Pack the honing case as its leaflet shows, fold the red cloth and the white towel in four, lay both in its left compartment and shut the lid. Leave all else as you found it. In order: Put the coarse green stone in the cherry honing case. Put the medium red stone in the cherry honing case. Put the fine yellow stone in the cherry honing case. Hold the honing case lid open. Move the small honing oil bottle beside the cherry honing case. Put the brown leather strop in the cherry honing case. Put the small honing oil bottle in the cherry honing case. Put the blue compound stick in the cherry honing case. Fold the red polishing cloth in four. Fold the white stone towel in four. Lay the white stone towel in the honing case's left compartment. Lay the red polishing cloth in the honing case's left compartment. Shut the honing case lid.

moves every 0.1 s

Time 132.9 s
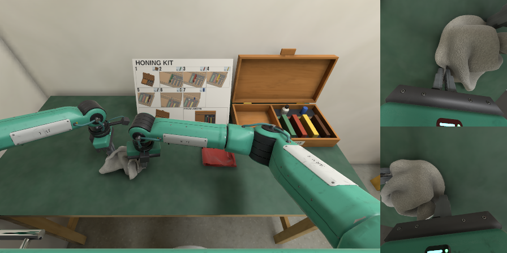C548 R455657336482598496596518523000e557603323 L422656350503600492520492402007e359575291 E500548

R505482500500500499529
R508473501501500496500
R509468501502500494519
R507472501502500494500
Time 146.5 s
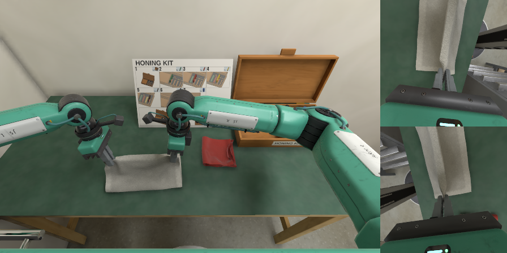C548 R486636330484597481497519598004e587590325 L434636329518597481503480402007e352569282 E500548

R500531526493500500500 L500531525493500500500
R501531523494500500500 L500531522495500500500e517513522
R501529518495500501500 L500528518496500500500e515511518
R500524513497500501500 L500524513497500500500e513509515
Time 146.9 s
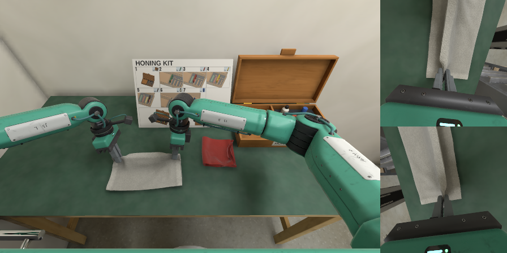C548 R486649340484595472497528596004e582595324 L434649339518594472503471404007e359575291 E500548

R500517508498500500500 L501517508498500500500e509510509
R501509504499501500510 L501509504500500500503e506506506
R501503503501501500506 L500503503
R501500504502500500520 L500500503502500500520
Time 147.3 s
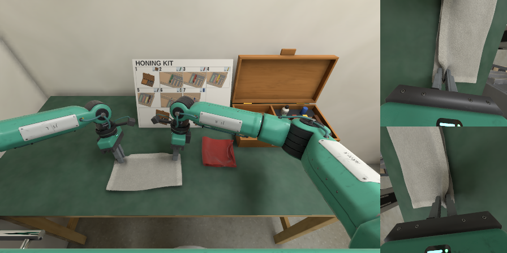C548 R486655343483594471497529596010e581597324 L434655342518594471503470405010e361577294 E500548

R500498506504500500500 L501498505504500501500
R500498508506500500524 L501497508506500501515
R501496510508500500500 L501496512509500500500
R501494513510500500500 L500494514510500500500
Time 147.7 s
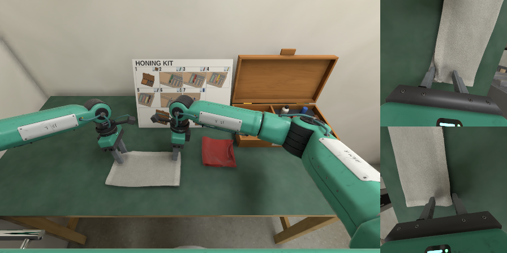C548 R485654347484596478497522598044e581596324 L434654346518596479503478403045e361577293 E500548

R500493513511500501500 L500493513511500500500
R500492511510500501500 L500491511510500500500
R501488507508500500500 L501486506508500501500
R502483502506500500500 L501480501506500501500
